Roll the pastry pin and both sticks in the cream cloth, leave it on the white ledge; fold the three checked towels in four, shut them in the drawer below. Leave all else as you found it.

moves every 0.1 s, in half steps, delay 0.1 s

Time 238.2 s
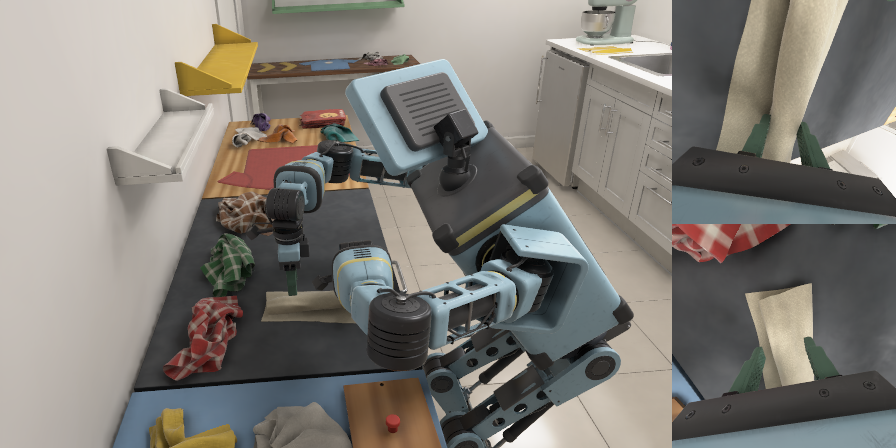C527 R468680523500600495494505600055e493630598 L504690525498581558497442581037e521634417

R504502494486504498500 L502496494530502503500
R502504494486504498500 L502496496530502501500
R502504496486504500500 L502498496528502501500e533534467
R502502498490504500500 L500498498518502500500
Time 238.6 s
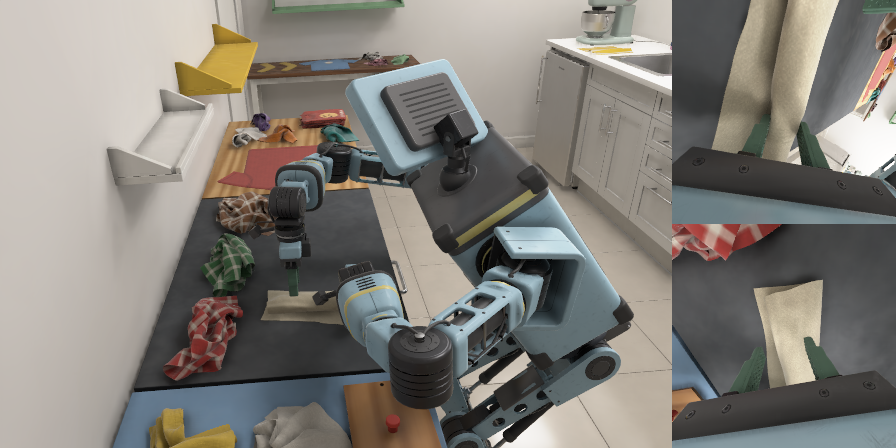C527 R469681522501599484498516599055e492632603 L504689524498566575499425566037e529643409

hold
hold
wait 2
R500502500
R500508502
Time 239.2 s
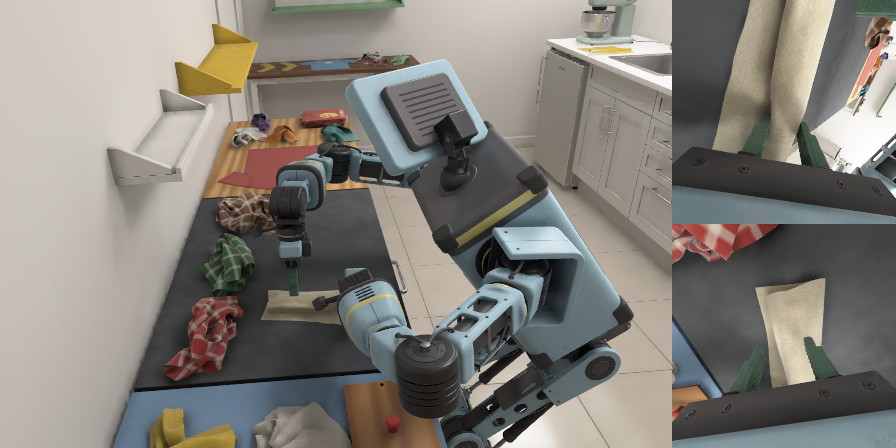C527 R469681522501598483499517598055e492633604 L504689524499564577499423564037e530644408

R500512502498498500500
R498512500
R498510500498500500500
R500510500
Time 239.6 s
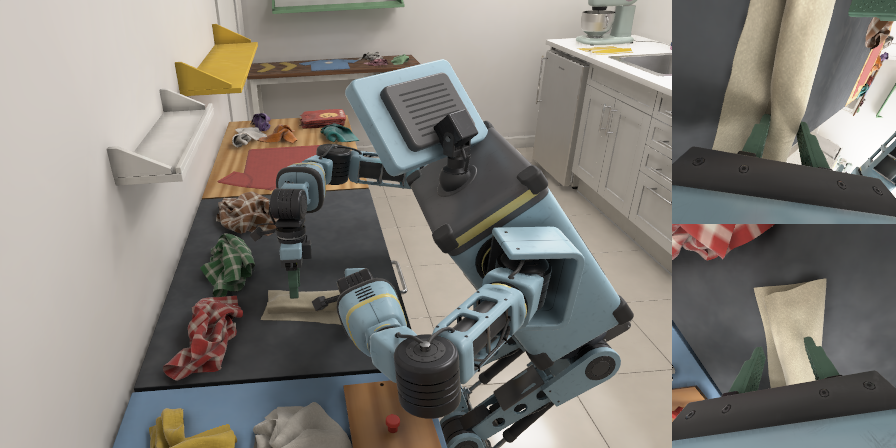C527 R469683522501598482498519598055e492635604 L504689524499564577499423564037e530644408

R502512502
R500512500498500500500
R500510500
R500510500498500502500
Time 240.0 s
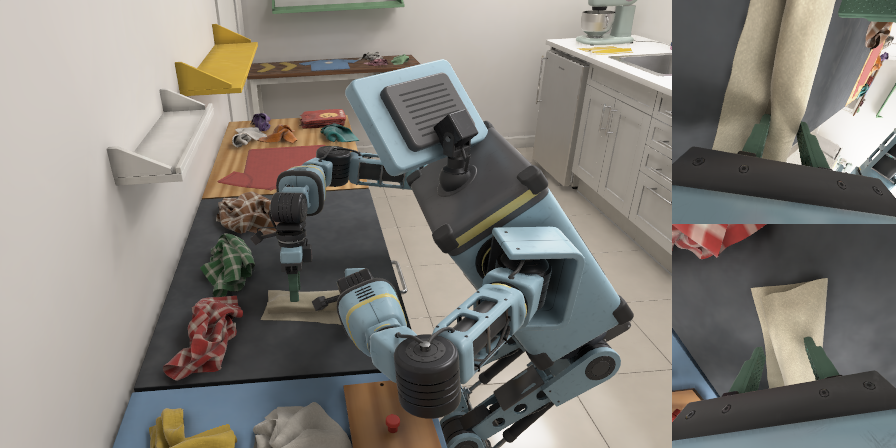C527 R469685522501598480498520598055e492636605 L504689524499564577499423564037e530644408

R500512500498500502497
R500512500
R500510498
R500510496
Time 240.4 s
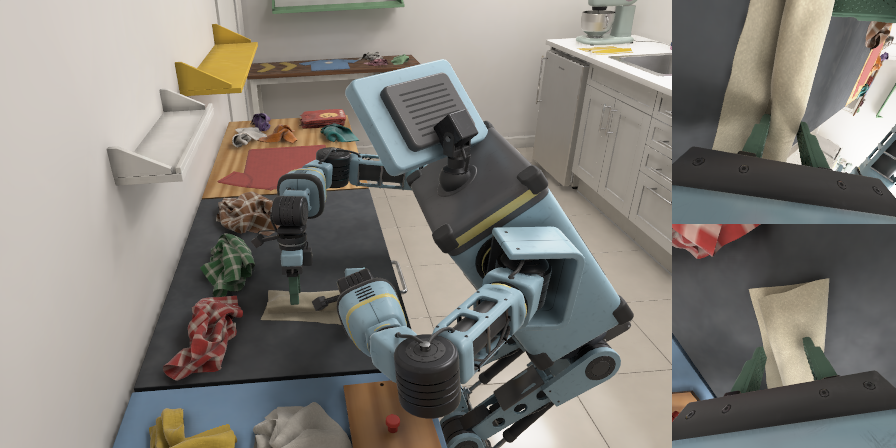C527 R469688522500598480498520598052e492638606 L504689524499564577499423564037e530644408

R500512496
R500512496
R500510496
R500510496
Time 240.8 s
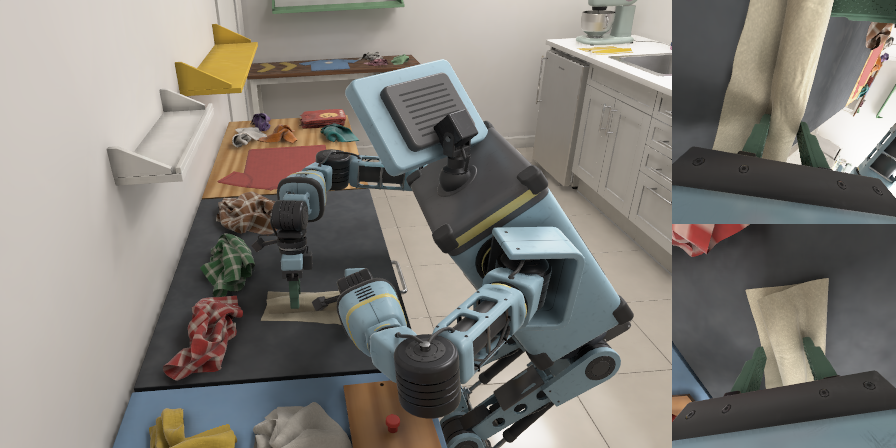C527 R469690521500598480498520598052e492639605 L504689524499564576498424564037e530644408

R500508496
R500500500 L500500500500500500500
hold
hold
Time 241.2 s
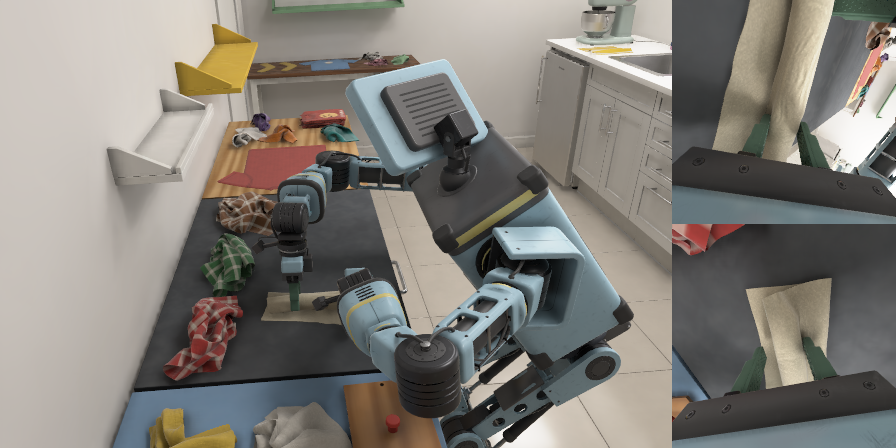C527 R469691521500598480498520598052e492639605 L504689524499565576498424564037e530644408

hold
hold
hold
R500500500500500500495
hold
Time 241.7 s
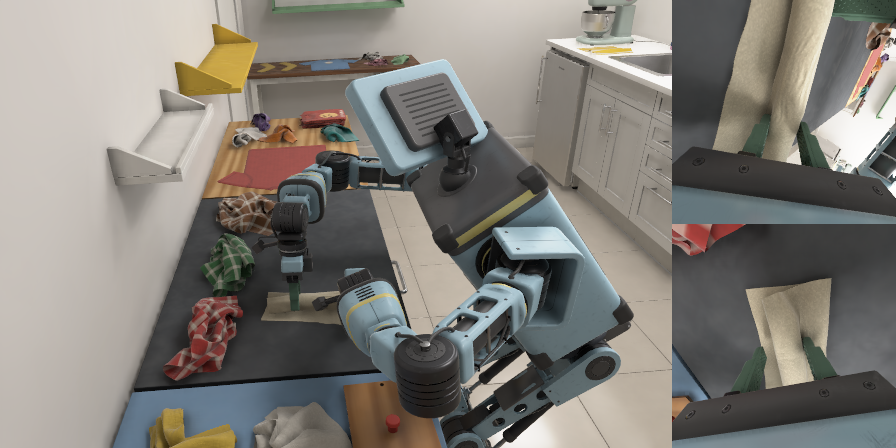C527 R469691521500598480498520598051e492639605 L504689524499565576498424564037e530644408

R500500500500500500495
hold
R500500500500500500495
hold
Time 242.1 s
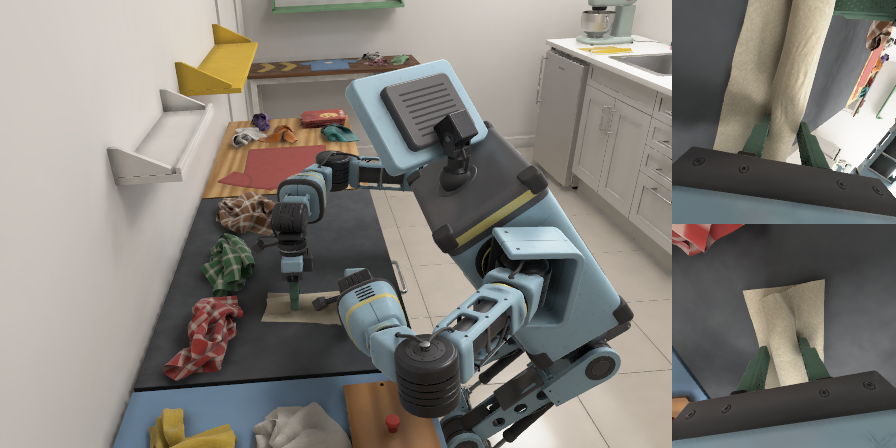C527 R469691521500598480498520598038e492639605 L504689524499565576498424565037e529644408

R500500498500500500495
hold
hold
hold
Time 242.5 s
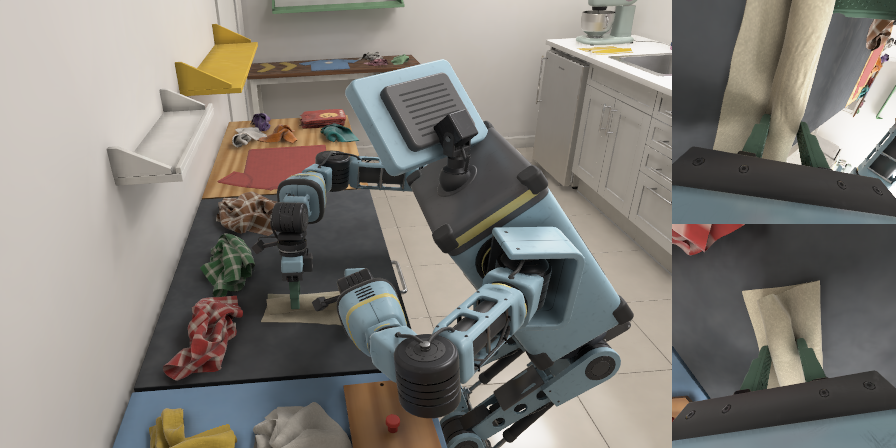C527 R469691521500598480498520598036e492639605 L504689523499565576498424565037e530644408

R500500500498500500495 L500498502
L500498504500502502510
L500496504
L500494502502500500511
L500492494
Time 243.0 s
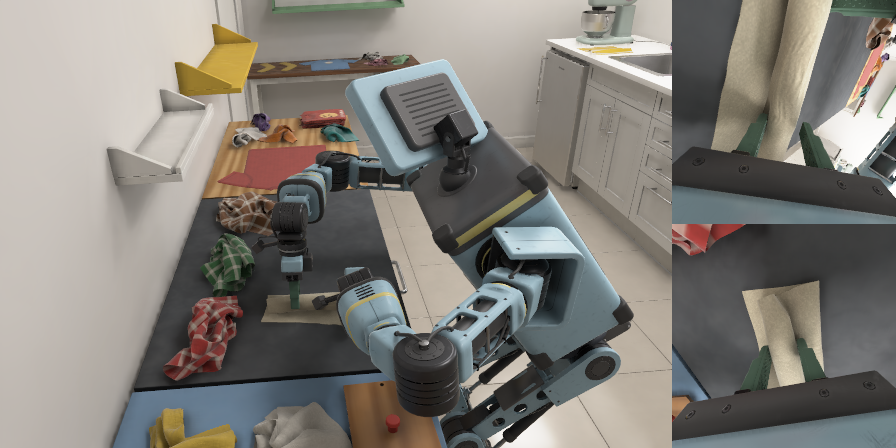C527 R469691521500598479498521598036e492640605 L504688524499564576498424564050e529644408

L500488488500500500500
L500484480
L503480476500500500504
L503482476
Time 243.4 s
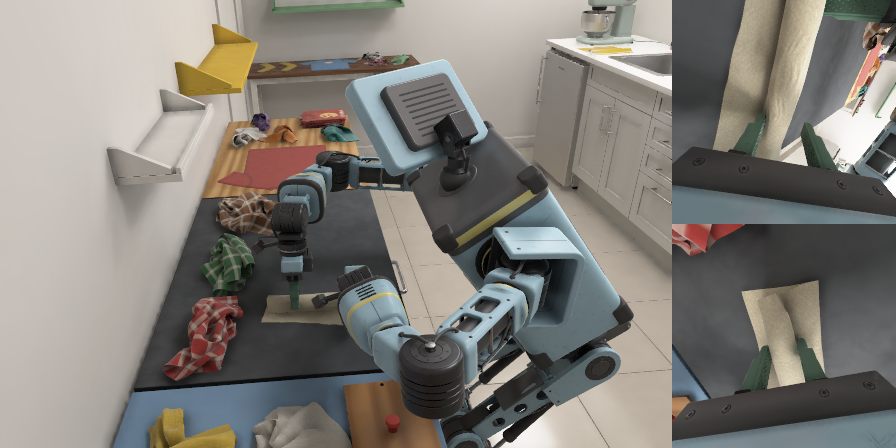C527 R469691521500598479498521598036e492640605 L504686521499564576498424564054e533643405

L500486480
R500500500 L500492490
hold
L500500500
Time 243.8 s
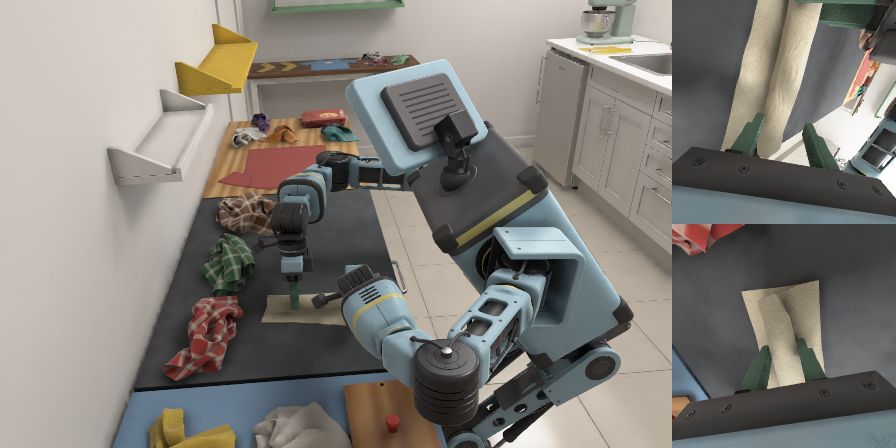C527 R469691521500598479498521598036e492640605 L505683517499564577498423564054e535643404

hold
R500500500502500500500 L500500498498500500495
R500498500510500500500 L498492490488498500500
R500498500520500500500 L500484480476494499495
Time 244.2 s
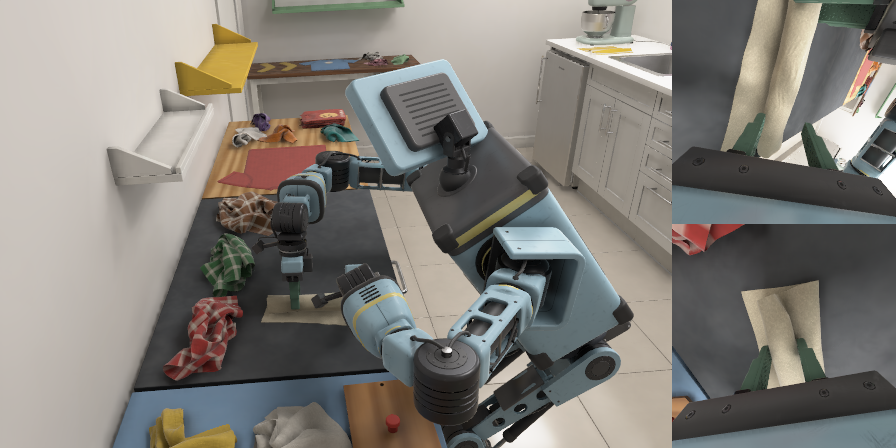C527 R469691521500598482498518598036e492639603 L504682516498567574498426567049e535641404

R500498500524500501500 L503478474472494499495
R502496498524500501500 L503478472472494499495e498452510
R500496498522500501500 L501480476470496499495e492450514
R500498498520500500500 L498484480470500497495e483456522
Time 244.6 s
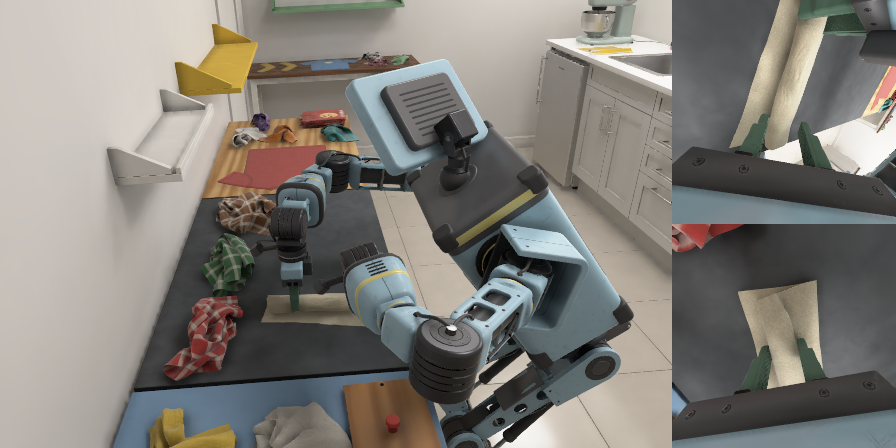C527 R469690520500600500498500600036e492635593 L505677511495582557494442582039e534631406

R500500498520500500500 L496488482470500495495
R500498498520500500500 L496488482470500497495
R502498498520500500500 L496488482472500497495
R502498498520500500500 L496490482472500497495
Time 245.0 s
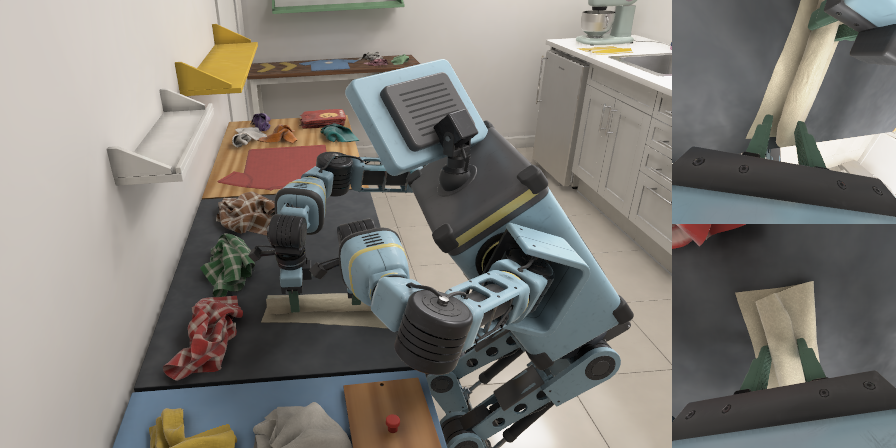C527 R469691520500599515498485599036e493634584 L504675506497593538493462592029e530623412

R500500498520500500500 L496490482470502497495
R500500498518500502500 L496490482470500497495
R500500498518500502500 L496492484470500497495
R502500498518500500500 L496494486474500499495e477488533
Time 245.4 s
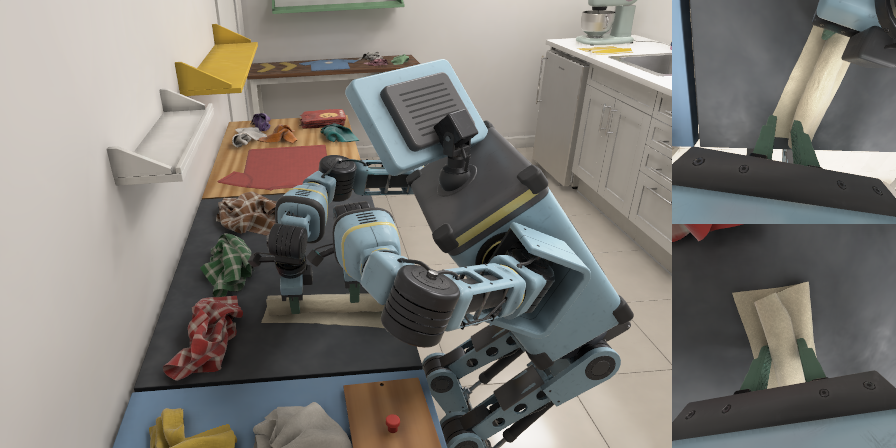C527 R469691520499596529498471596036e495633575 L503673502499599516493484599019e526616419

R502500498512500500500 L498498492484500500495
L500500496
hold
hold
hold
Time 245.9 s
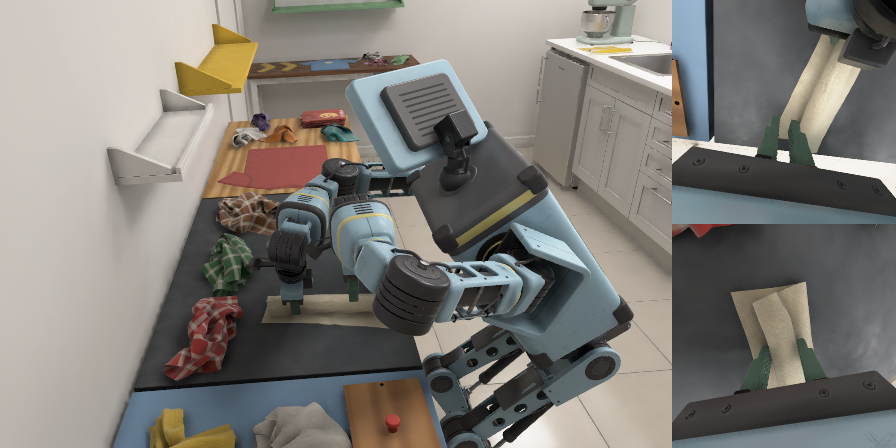C527 R469691519499594534498466594036e496634572 L503672501499600509493491599014e524616421

R500502500
R500504500
hold
R500504498
R500504498
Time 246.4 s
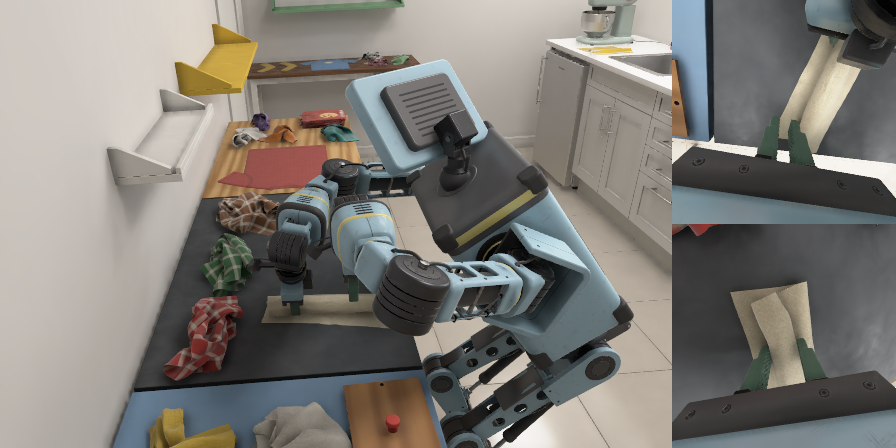C527 R469692519499594534498466594036e496634572 L503672501499600509493491599014e524616421

hold
R500502500
hold
R500500500
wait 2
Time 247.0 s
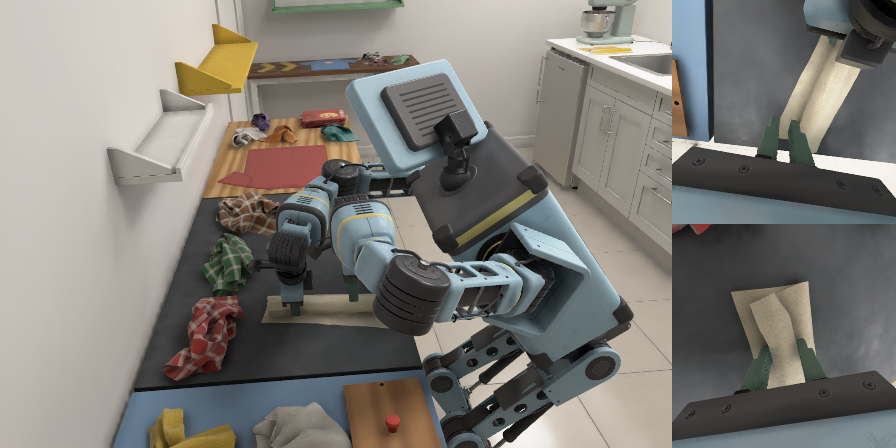C527 R469692519499594534498466594036e496634572 L503672501499600509493491599014e524616421

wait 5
R500500500500500500510
R500500500500500500506
R500500500500500500506
R500498498
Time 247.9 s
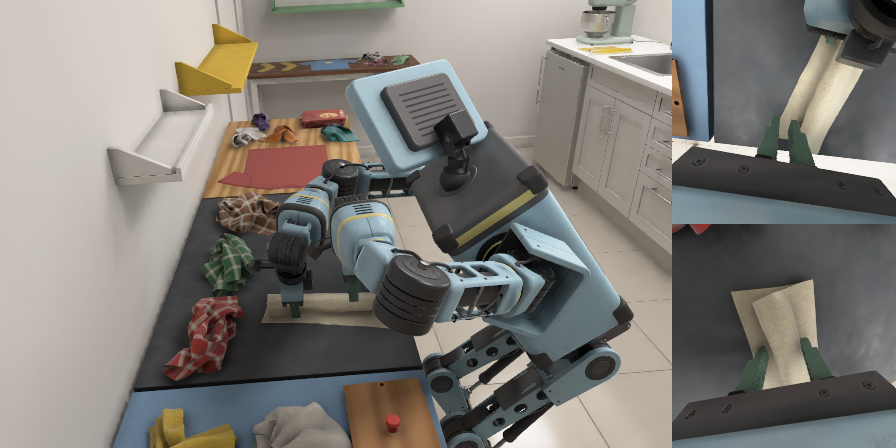C527 R469692519499594534498466594046e496634572 L503672501499600509493491599014e524616421

R500496498500500500504
R500488496
R500478492
R500480492
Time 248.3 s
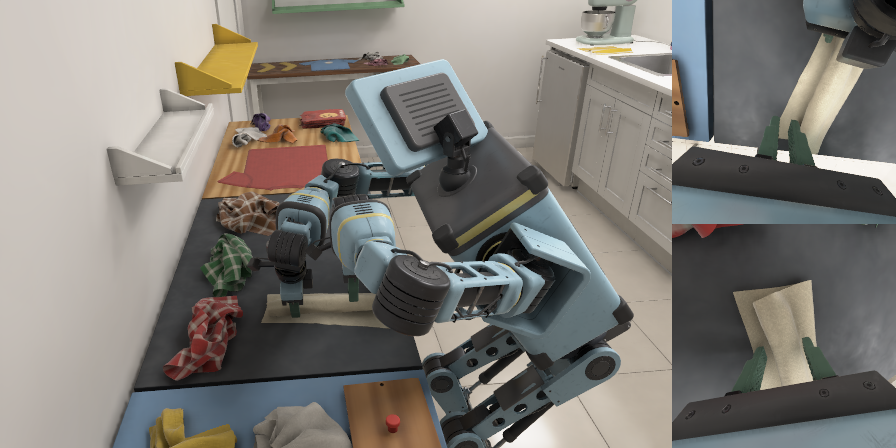C527 R469689518499594534498466594050e497633571 L503672501499600509493491599014e524616421

Re498514496
Re496524504
R500498500500500500503
R502484494
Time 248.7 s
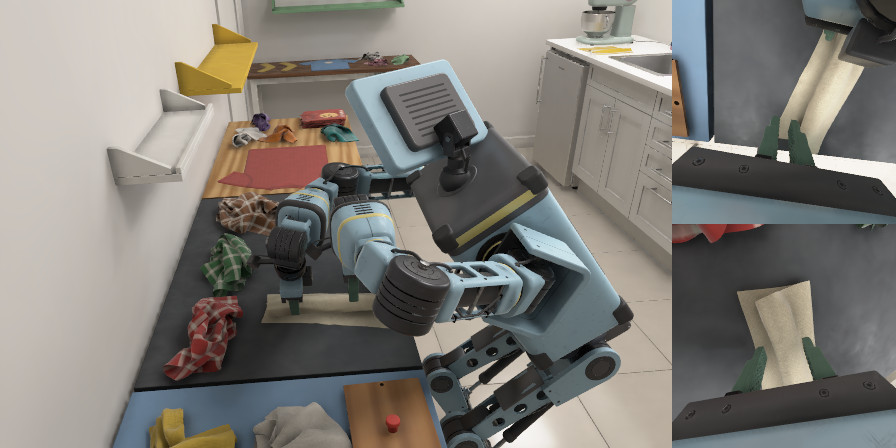C527 R469688518499594534498466594051e496636571 L503672501499600509493491599014e524616421

R502478492
R500486494
Re500510498
Re498518498
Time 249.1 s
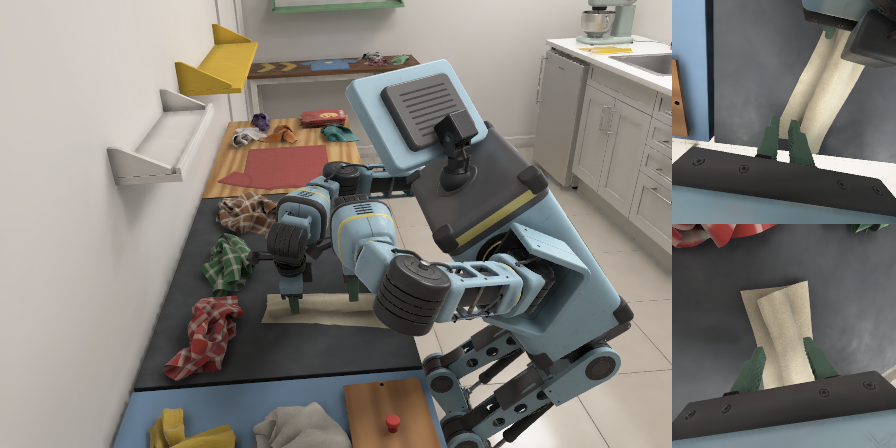C527 R469685516499594534498466594053e497635569 L503672501499600509493491599014e524616421

R502492498
R502484494
R502486494
R502490496
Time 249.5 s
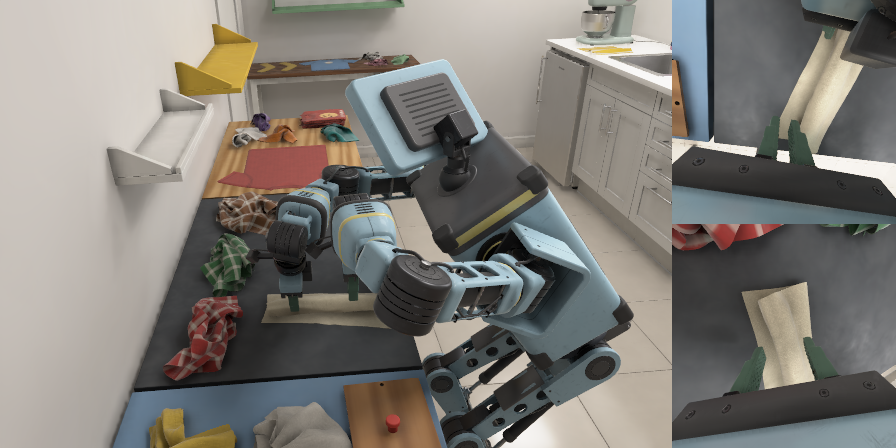C527 R469684516498594534498466594053e497636569 L503671501498600510493490599014e525616421

hold
R502492496500502496500
hold
R504494496
R504494498
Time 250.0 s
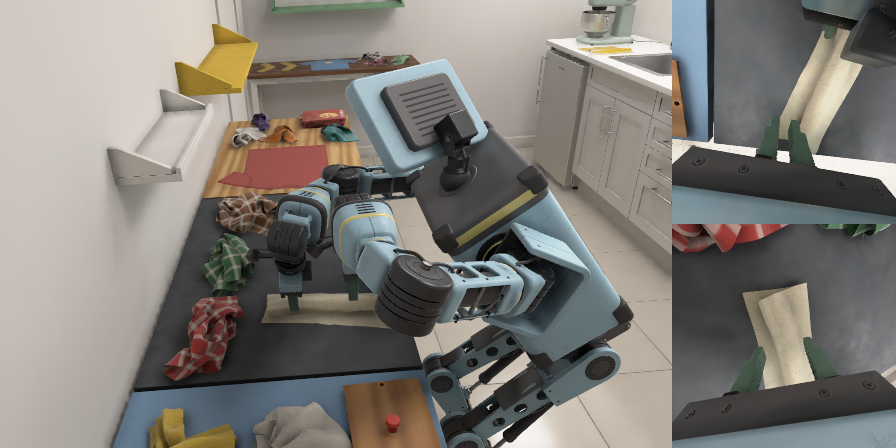C527 R469683516498594534498465594053e497636569 L503671501498599510493490599014e525616421

R502486510494500496500e496480520 L498510508496502496500
R497476528486498496500e487464552 L494512518492504494500
R497464546480498494500 L489516524490504494500
R499456558476496493503e488450598 L487520528490504492500
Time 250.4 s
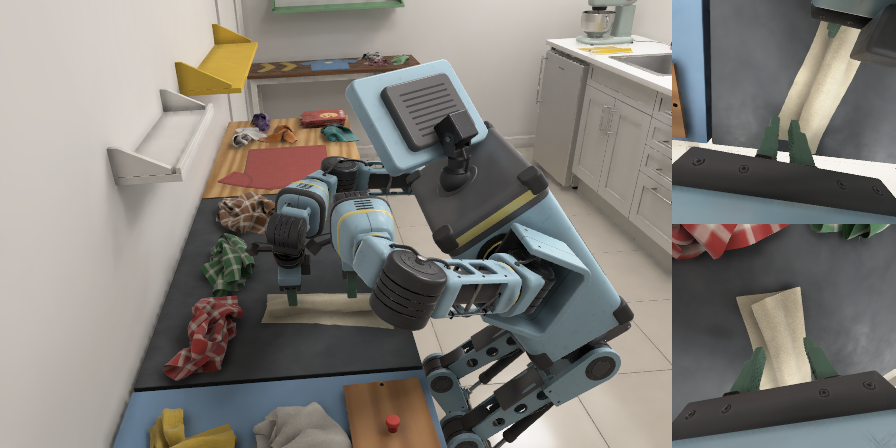C527 R468681523498596529499471596053e495632579 L502671505496600507495493600014e522614425

R500450564474492491500e493446606 L485526530490504490500
R500450568474492491500e497468610 L481526534492502490500
R494470576478496493500e499494608 L485512534494502494500
R494474574482496496500e506496598 L485506530494504496500
